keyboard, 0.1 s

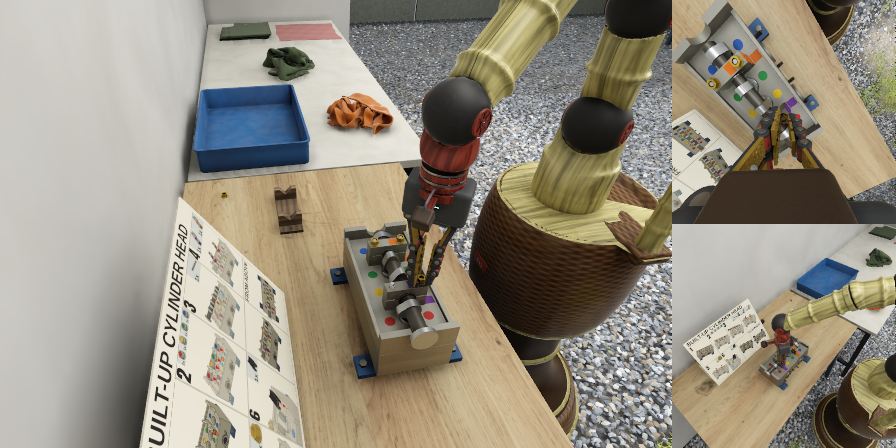R 149 495 492, 0 100 0, 91 0 -41, 11. Base. Camera 659, 1 63 78, 100 -1 0

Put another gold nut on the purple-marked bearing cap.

> e2 z15
